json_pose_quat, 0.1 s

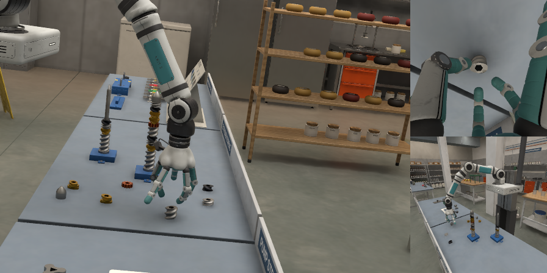R 638 -128 70, 0 0 -100, 99 -17 0, 48, tips 0 -32 146, 113 -36 130, 19 25 146, -19 26 146, -110 -36 131. Base. Camera 824 -1738 677, -7 97 -25, 99 10 13
{"arm": {"position": [0.638, -0.128, 0.070], "rotation": [0.000, -0.765, -0.644, 0.001], "gripper": 0.048, "thumb": [0.000, -0.032, 0.146], "index": [0.113, -0.036, 0.130], "middle": [0.019, 0.025, 0.146], "ring": [-0.019, 0.026, 0.146], "little": [-0.110, -0.036, 0.131]}, "base": [0.000, 0.000, 0.000]}

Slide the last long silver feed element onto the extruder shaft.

{"arm": {"position": [0.638, -0.128, 0.047], "rotation": [0.000, -0.778, -0.628, 0.002], "gripper": 0.047, "thumb": [0.000, -0.030, 0.146], "index": [0.112, -0.036, 0.130], "middle": [0.017, 0.024, 0.146], "ring": [-0.018, 0.025, 0.146], "little": [-0.111, -0.036, 0.130]}}
